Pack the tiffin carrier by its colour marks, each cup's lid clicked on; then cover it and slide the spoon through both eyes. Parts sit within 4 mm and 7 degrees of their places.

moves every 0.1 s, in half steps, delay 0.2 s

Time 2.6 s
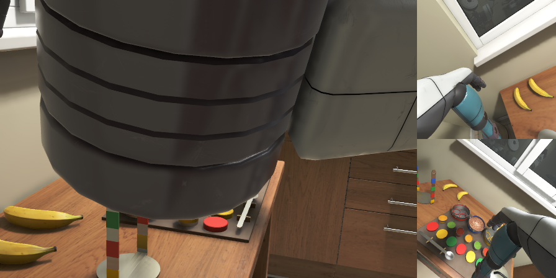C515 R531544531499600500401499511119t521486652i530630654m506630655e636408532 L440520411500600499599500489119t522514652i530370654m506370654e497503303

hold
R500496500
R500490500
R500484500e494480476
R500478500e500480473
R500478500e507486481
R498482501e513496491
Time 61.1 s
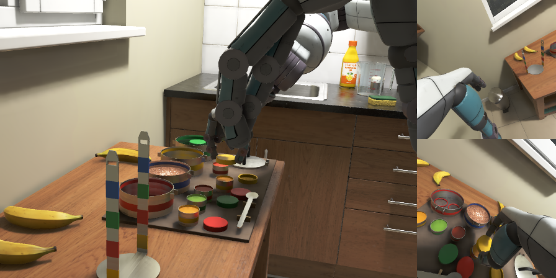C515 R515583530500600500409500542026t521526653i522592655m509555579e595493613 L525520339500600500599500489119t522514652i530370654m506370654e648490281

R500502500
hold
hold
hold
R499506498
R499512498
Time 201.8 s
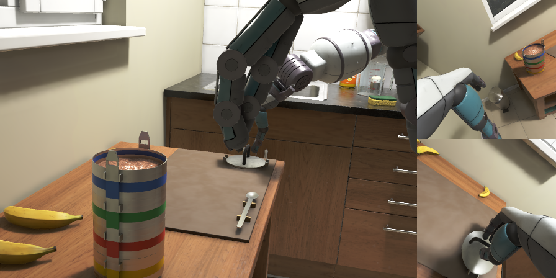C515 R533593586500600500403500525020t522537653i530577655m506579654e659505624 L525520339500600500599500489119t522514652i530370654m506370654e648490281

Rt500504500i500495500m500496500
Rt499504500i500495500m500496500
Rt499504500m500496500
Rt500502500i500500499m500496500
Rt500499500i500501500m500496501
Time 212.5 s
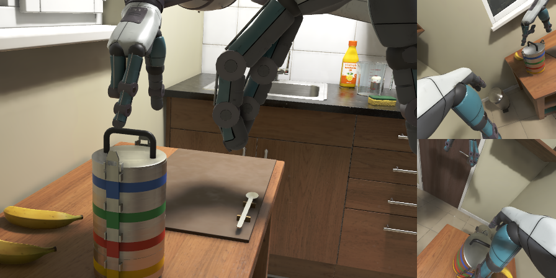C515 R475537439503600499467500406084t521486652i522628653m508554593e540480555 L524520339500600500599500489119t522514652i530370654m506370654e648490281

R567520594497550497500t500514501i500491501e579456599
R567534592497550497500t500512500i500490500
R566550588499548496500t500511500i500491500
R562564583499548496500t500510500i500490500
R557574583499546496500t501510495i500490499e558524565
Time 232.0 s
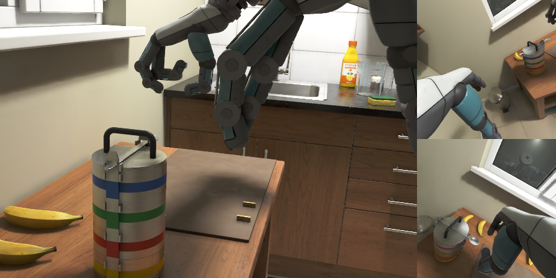C515 R486535462495599489402497519022t524528634i525587636m509554592e552468571 L525520339500600500599499489119t522514652i530370654m506370654e648489281

hold
hold
hold
hold
hold
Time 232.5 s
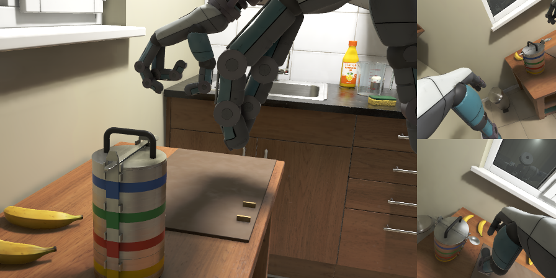C515 R486535462495599489402497519022t524528634i525587636m509554592e552468571 L525520339500600500599500489119t522514652i530370654m506370654e648489281

hold
hold
hold
hold
hold
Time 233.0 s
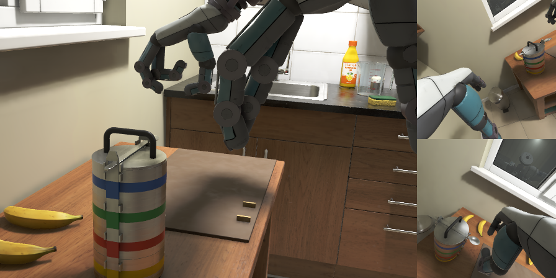C515 R486535462495599489402497519022t524528634i525587636m509554592e552468571 L525520339500600500599500489119t522514652i530370654m506370654e649489281

done
